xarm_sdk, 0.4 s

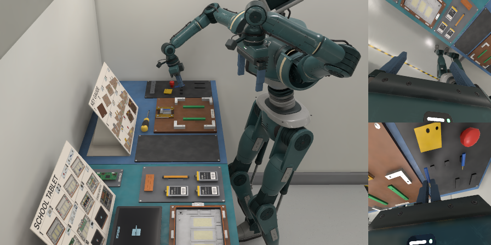R 272 -505 68, -28 14 -95, -43 -90 0, 7. L 359 379 521, 0 0 -100, 0 -100 0, 110. Base. Camera 960 1428 1109, -29 -80 -53, -94 34 0
right.set_servo_cartesian([272.1, -505.2, 68.2, -179.9, 18.5, -25.8])
right.set_gripper_position(51)
left.set_servo_cartesian([359.3, 378.5, 521.1, -180.0, 0.0, 0.0])
left.set_gripper_position(850)
base.move(0.0, 0.0, 0.0)

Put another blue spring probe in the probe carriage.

right.set_servo_cartesian([323.8, -424.9, 73.2, -180.0, 10.7, -23.4])
right.set_gripper_position(0)
left.set_servo_cartesian([359.5, 378.6, 521.0, -180.0, 0.0, 0.0])
base.move(-0.1, 0.0, 0.0)
